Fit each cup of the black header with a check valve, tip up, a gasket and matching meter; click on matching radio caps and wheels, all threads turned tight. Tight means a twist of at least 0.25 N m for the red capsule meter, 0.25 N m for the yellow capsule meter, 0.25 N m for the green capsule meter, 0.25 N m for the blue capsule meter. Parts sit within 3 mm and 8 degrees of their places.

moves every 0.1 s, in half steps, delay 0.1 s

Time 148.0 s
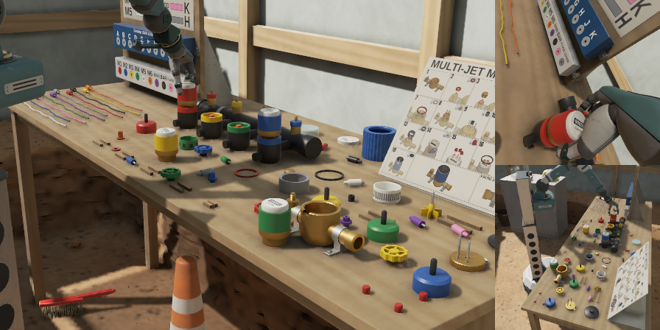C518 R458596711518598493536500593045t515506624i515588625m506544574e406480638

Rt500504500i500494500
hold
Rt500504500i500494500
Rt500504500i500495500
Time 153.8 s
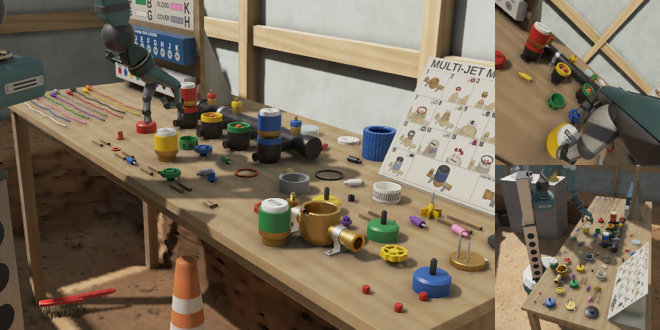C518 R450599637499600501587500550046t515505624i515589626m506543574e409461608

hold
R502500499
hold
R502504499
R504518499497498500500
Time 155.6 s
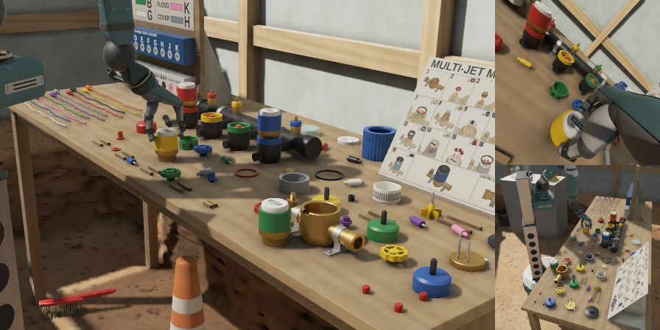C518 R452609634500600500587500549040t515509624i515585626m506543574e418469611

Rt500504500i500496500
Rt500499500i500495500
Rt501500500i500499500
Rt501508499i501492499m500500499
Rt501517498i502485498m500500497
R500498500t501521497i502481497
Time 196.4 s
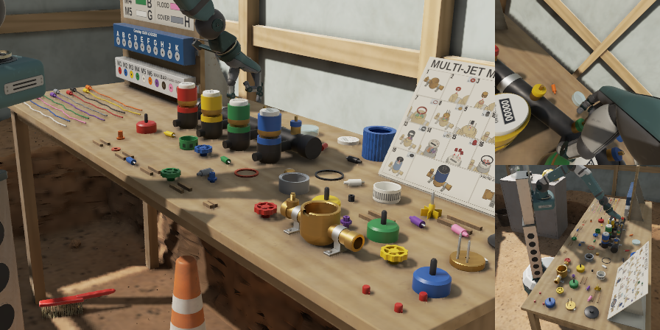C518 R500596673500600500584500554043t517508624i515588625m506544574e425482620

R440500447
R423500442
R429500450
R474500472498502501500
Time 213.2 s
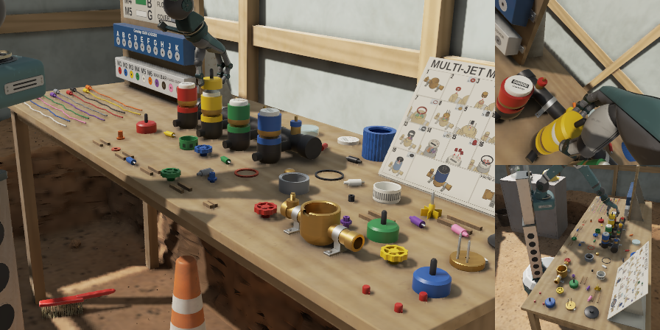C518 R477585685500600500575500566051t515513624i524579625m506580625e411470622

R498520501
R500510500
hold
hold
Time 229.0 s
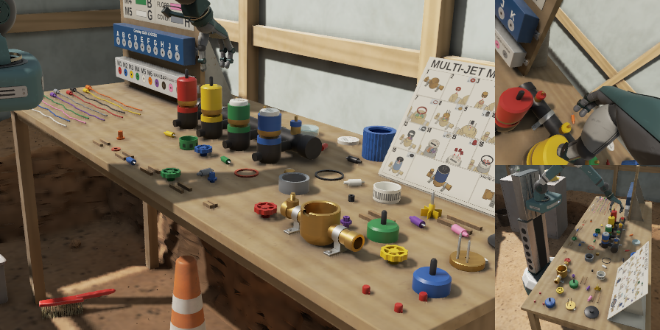C518 R483576689500600500570500571064t516507624i524586625m506586625e414469618

B500500410
B500500409
B500500409
R500500497 B500500408
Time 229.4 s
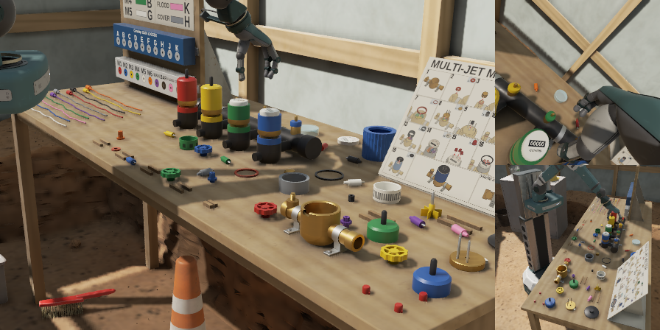C518 R507576659500600500584500554064t516507624i524586625m506586625e426469603

B500500408
B500500408
B500500408
R500500500 B500500410
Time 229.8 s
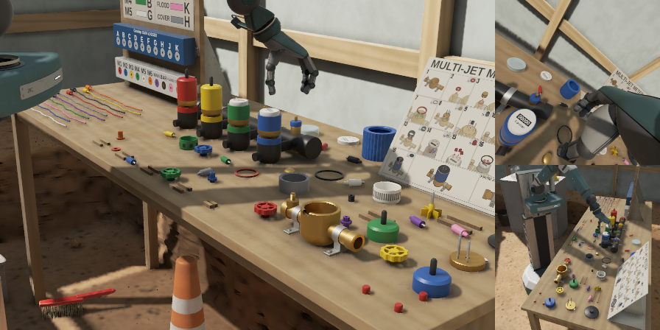C518 R525576617500600500595500530064t516507624i524586625m506586625e432469584

B500500411
B500500412
B500500414
B500500416
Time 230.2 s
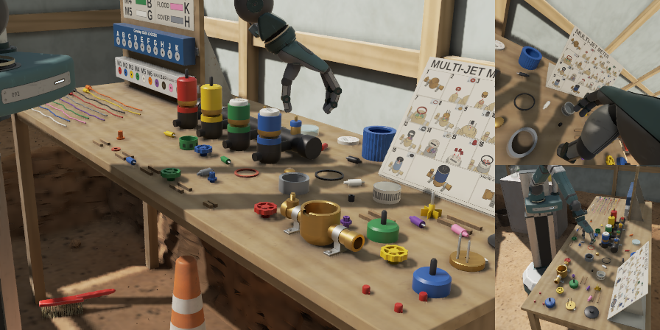C518 R533576567500600500600500502064t516507624i524586625m506586625e434469565

B500500419
B500500421
B500500424
B500500427
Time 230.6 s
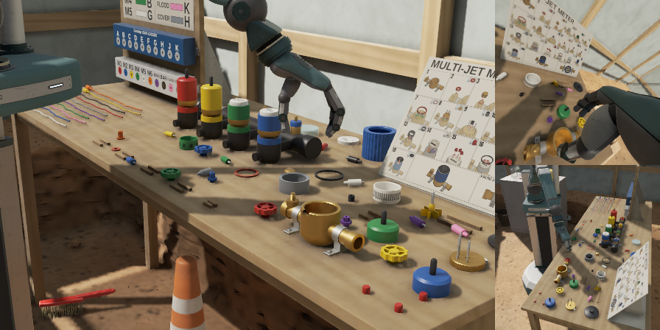C518 R528576527500600500598500478064t516507624i524586625m506586625e432469547

R500500500 B500500431
B500500434
B500500438
B500500443
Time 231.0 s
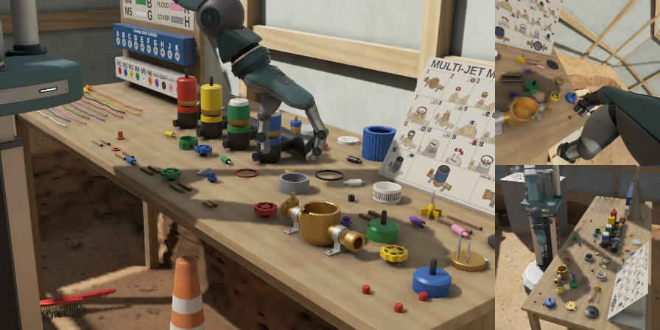C518 R517576495500600500592500460064t516507624i524586625m506586625e426469533

R498498501 B500500446
B500500451
R500500500 B500500455
B500500460
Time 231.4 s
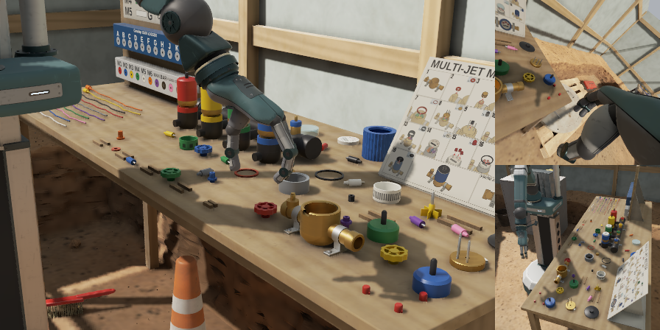C518 R504576473500600500584500446064t516507624i524586625m506586625e420469523

R500500500 B500500465
B500500470
B500500475
R501500502 B500500480
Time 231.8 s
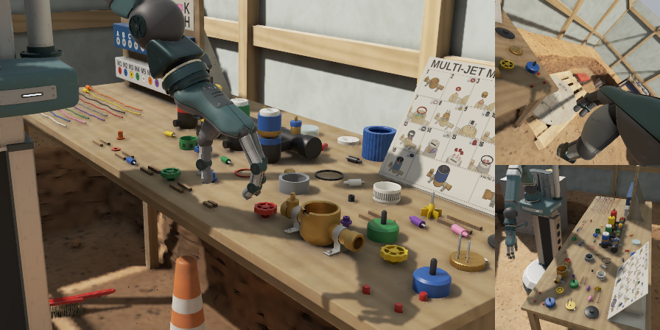C518 R494576459500600500579500438064t516507624i524586625m506586625e415469517

B500500486
R501500502 B500500491
hold
B505500504
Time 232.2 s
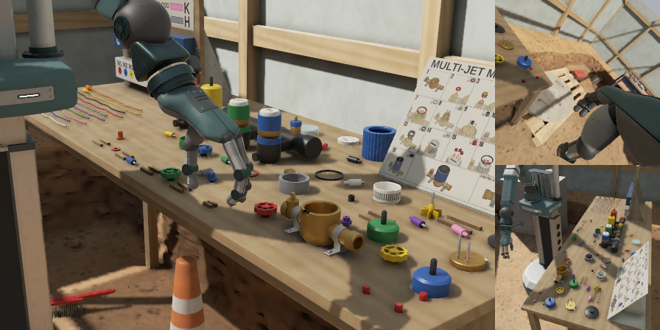C518 R490576454500600500577500436064t516507624i524586625m506586625e413469515

B516500515
B529501528
R505504496 B541501539
B551502548
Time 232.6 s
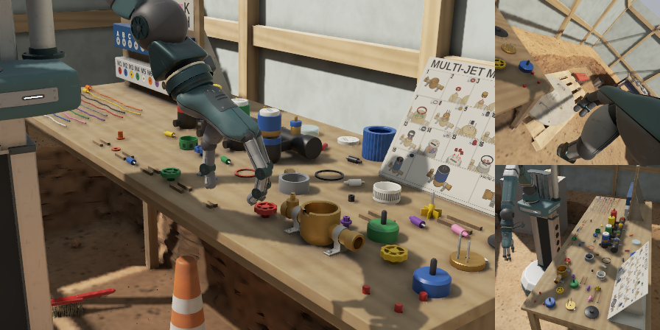C518 R500576454500600500580500440064t516507624i524586625m506586625e417469512

R501500502500500500500 B559503555
B565504562
B568504563
B568504563
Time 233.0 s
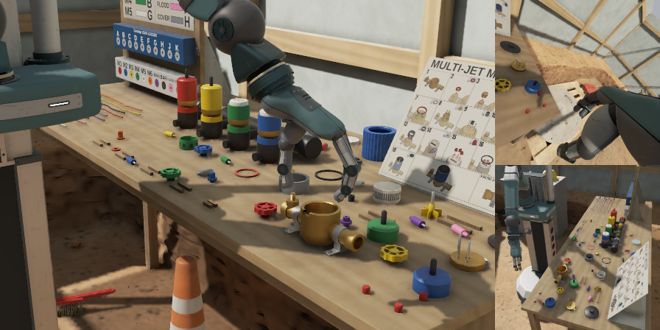C518 R529576458500600500589500454064t516507624i524586625m506586625e437469501

B565504561
B561503557
B555503550
B545502542
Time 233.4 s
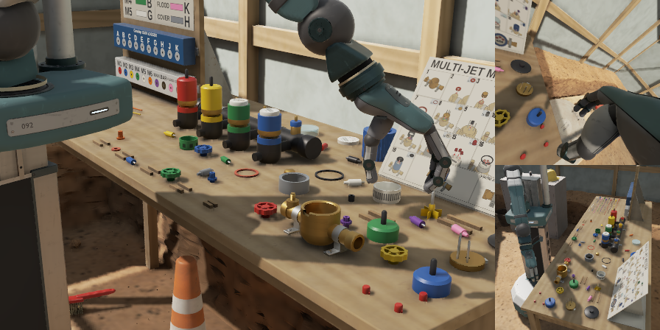C518 R559576466500600500595500469064t516507624i524586625m506586625e461469493

R498498501 B535501532
B522501519
hold
R496498498
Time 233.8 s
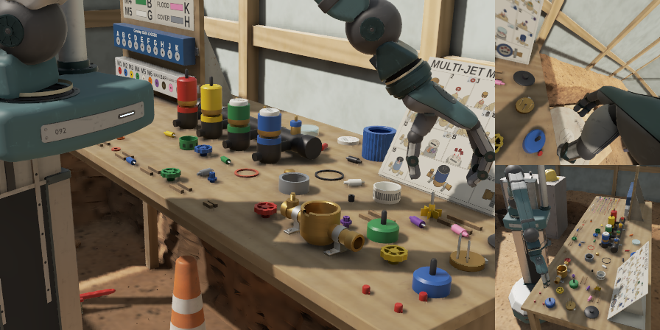C518 R573576471500600500597500477064t516507624i524586625m506586625e476469490

hold
hold
hold
hold
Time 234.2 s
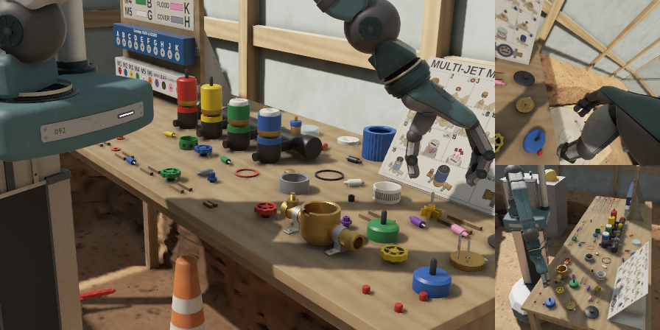C518 R573576471500600500597500477064t516507624i524586625m506586625e476469490

hold
R500500500
hold
hold
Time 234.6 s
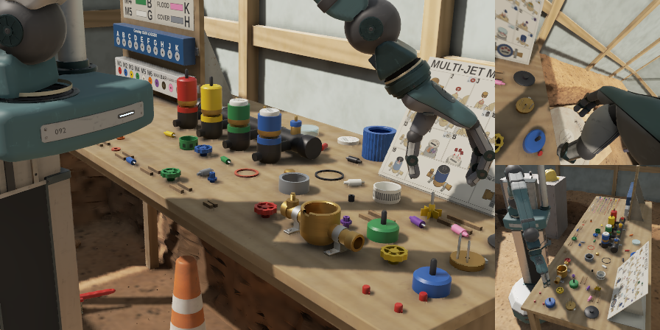C518 R573576471500600500597500477064t516507624i524586625m506586625e476469490

hold
R502518506
R505538514500498500500
R506564515500496500500
R507580513
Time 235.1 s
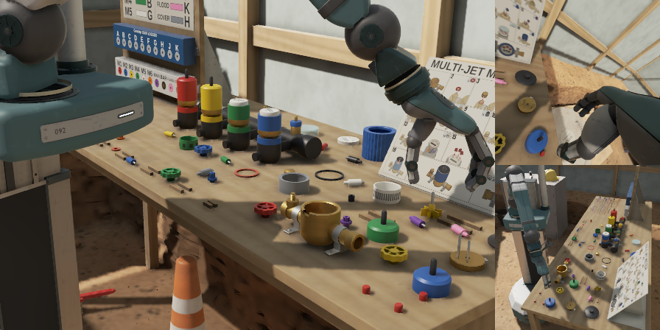C518 R573579472500600500597500477064t516507624i524586625m506586625e478471490

R503584508
R501576504
R500556503
R501536502
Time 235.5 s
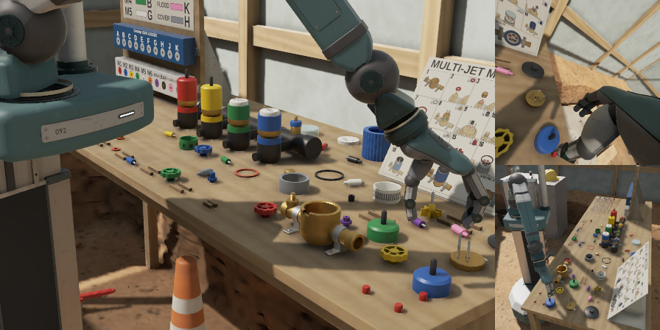C518 R574596474500600500598500479064t516507624i524586625m506586625e485480489

R500518500
hold
hold
hold
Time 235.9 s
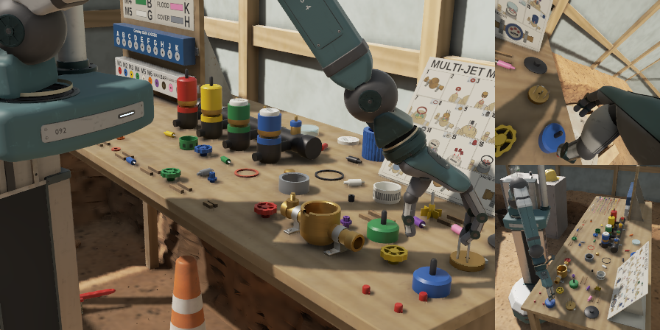C518 R574601474500600500598500479064t516507624i524586625m506586625e487483489

R500516500
R500538500
R500560500498498501500
R500568500
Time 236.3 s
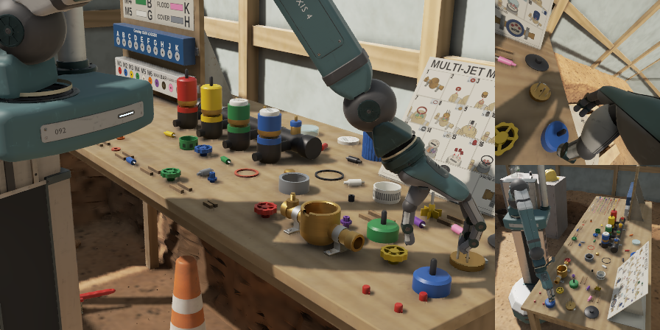C518 R574604474500600500598500479064t516507624i524586625m506586625e488485488

R500562500500500500500
R500550500
R500534500
R499522498
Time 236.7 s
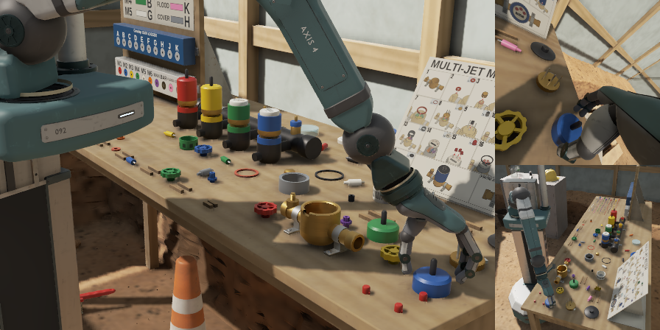C518 R574618474500600500598500480064t516507624i524586625m506586625e493494487

hold
hold
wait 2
R500500500t500506500i500495500m500495500
hold
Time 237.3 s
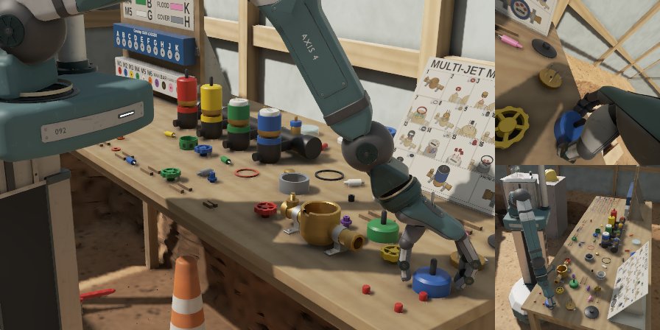C518 R574620474500600500598500479064t516507624i524586625m506586625e494496487

Rt500506500i500495500m500495500
Rt499505500i500495500m501495500
Rt499500500i500495500
Rt500503500i500499500m500499500
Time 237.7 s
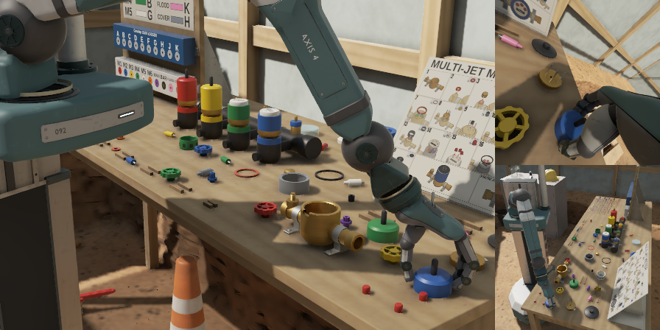C518 R574620474500600500598500479054t515512624i524581625m506581625e494496487

Rt501509500i500498500m500498500
Rt501515499i499496500m499496499
R500492500m500495499
R500480500t501514498i499492499m500493498
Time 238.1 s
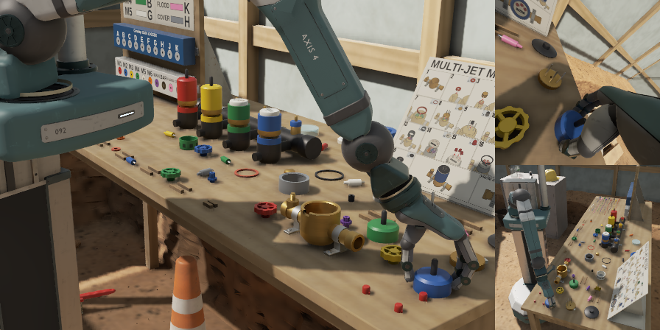C518 R574620474500600500598500479052t515513624i524581626m506581625e494496487

R500460500m500492498
R498438501
R497414507m500493499
R495394516500498500500
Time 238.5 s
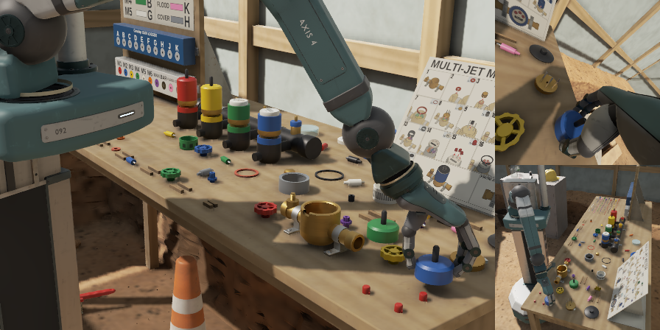C518 R574612474500600500598500479051t515514624i524580625m506580625e491491488

R485394538500494500500
R473410569500488500500
R465440595500484500500
R459470611501480502500
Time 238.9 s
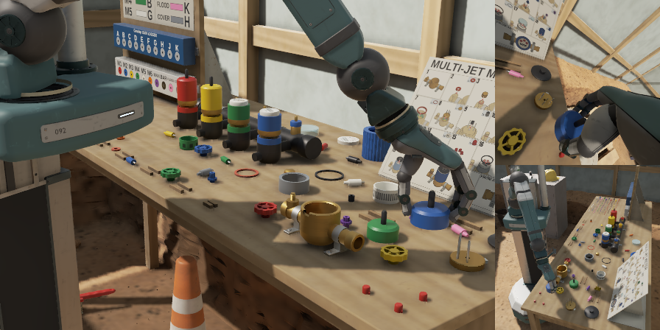C518 R571592482501600500599499484051t515514624i524580625m506580625e482475493

R458488619501478502500
R456496623500478500500
R456496623500476500500
R456498623501476502500
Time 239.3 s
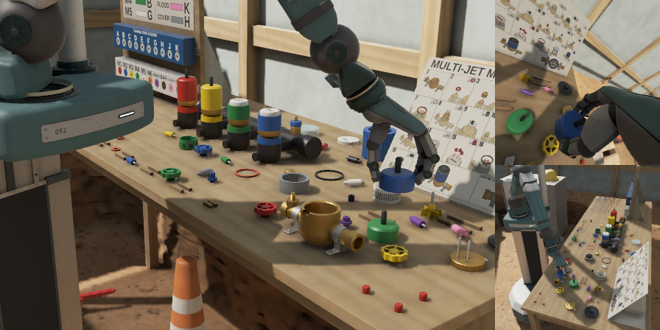C518 R562588505501600500600499499051t515514624i524580625m506580625e476468503

R456498623501476502500
R455498626501474502500
R455496626500474500500
R454496624500474500500
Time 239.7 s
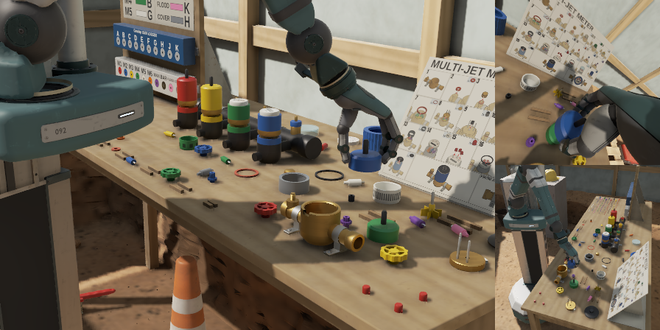C518 R553587529500600500599500516051t515514624i524580625m506580625e472465512

R454498624500474500500
R454496624501474502500
R453496626501474502500
R453496626502474499500
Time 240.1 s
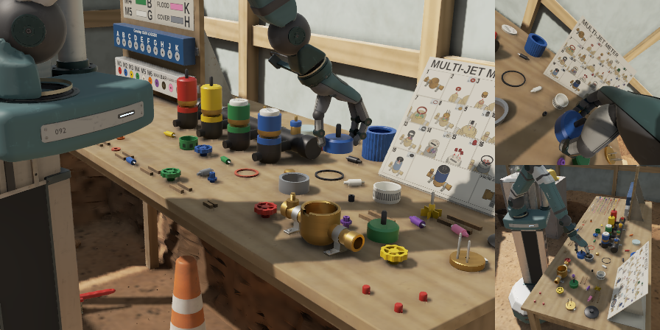C518 R544587553500600499594500534051t515514624i524580625m506580625e468464522

R454498624502474499500
R454498624500474500500
R454496624501474502500
R453496626501476502500
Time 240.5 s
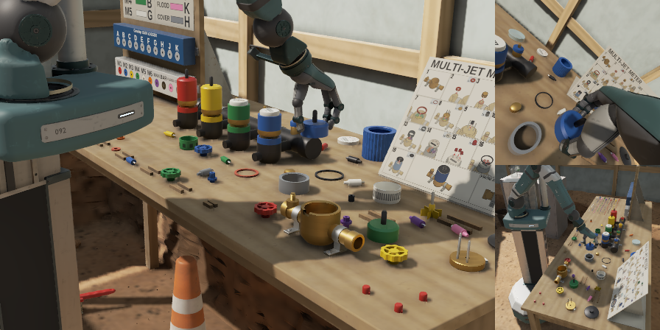C518 R535586578500600500586500551051t515514624i524580625m506580625e465465532

R451498624501476502500
R453496623502476499500
R452496621502478499500
R452496621502478499500
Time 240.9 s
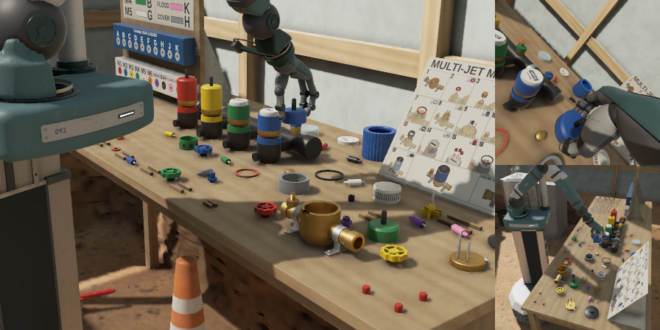C518 R526586603500600499575500566051t515514624i524580625m506580625e462468543

R454498614500480500500
R462498597500484500500t502514499
R471498573500488500500
R479498550502492499500
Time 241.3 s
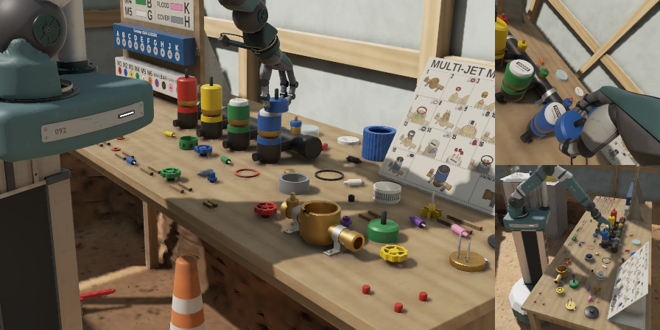C518 R518585626500600499565501576051t516514624i524580625m506580625e459473552

R487496529
hold
hold
R498500501500500500500
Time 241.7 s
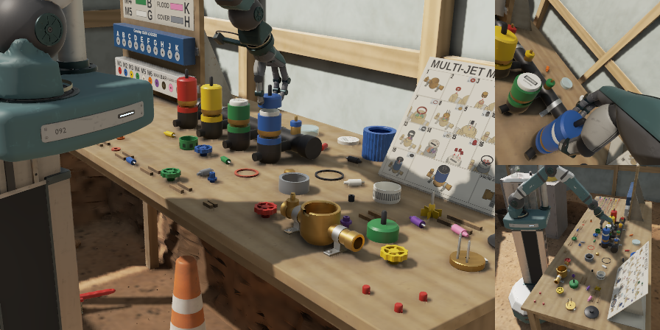C518 R515585633500600500562500578051t516513625i524580625m506580625e458475555

hold
hold
R500512497
R500524497
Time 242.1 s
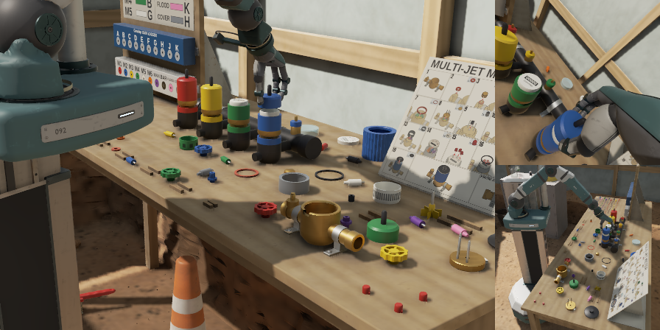C518 R515585633500600500562500578051t516513625i524580625m506580625e458475555

R500526497
R500518500
R499510498
hold
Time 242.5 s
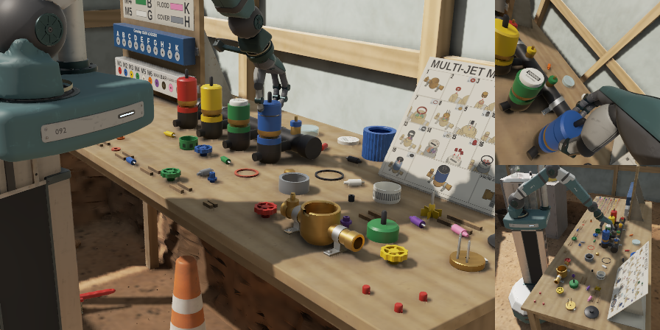C518 R515589633500600500562500578051t516513625i524580625m506580625e459477557

hold
Rt501527494i499487498m499488497
R500502500t503543486i498479496m499480494
R500508500t504550480i498474494m499475492
R500514500t504551479i498473493m500474491
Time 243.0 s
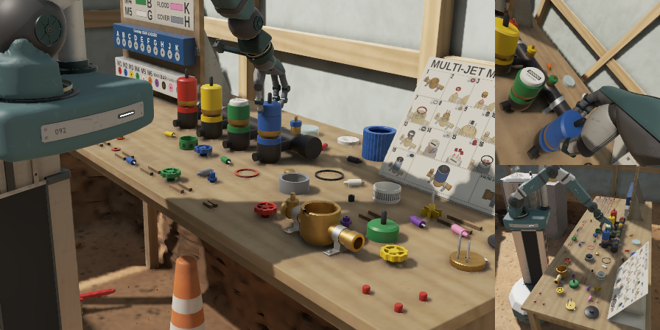C518 R515590633500600500562500578050t516515624i524580625m505580625e459478557

R500520500i498472493
R500526500
R500532500
R500538500
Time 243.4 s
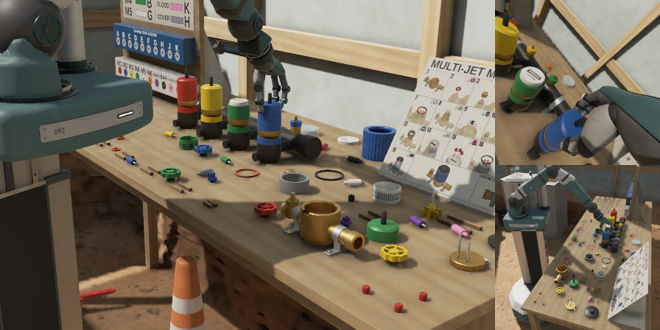C518 R515590633501600501562499578049t516515624i525579625m506579625e460478557

R500538500
R500534500
R500518500
R499504498
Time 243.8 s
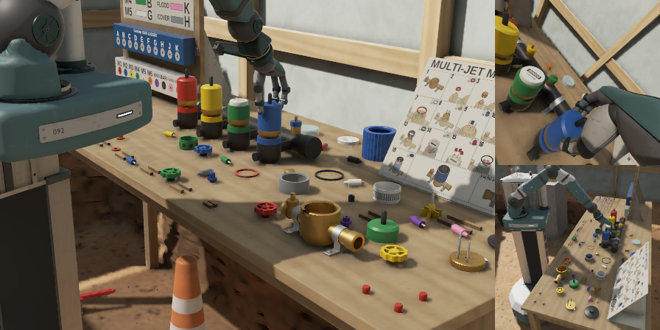C518 R515591633501600501563499578049t516514624i525578625m506578624e460479558

R499502498
R499502498
hold
hold
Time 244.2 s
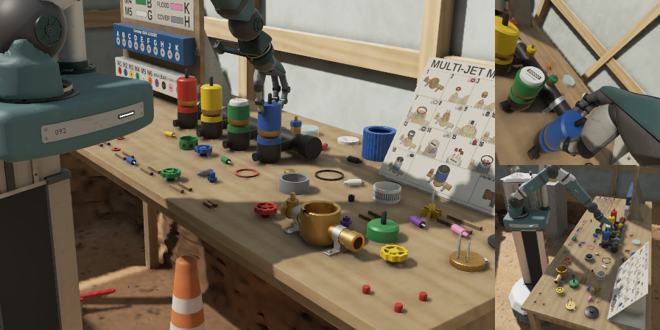C518 R515590633500600500563500578049t516515624i525578625m506579624e459478557

Rt501528494i498486498m500487497
R500498500t500501500i500500501m500499500
R498488501t500498500i500502500m500502500
R499474498t500496500i500504500m500504500
R499448498t500489499i500509499m500510500
R503428490500502500500t499491500i499509500
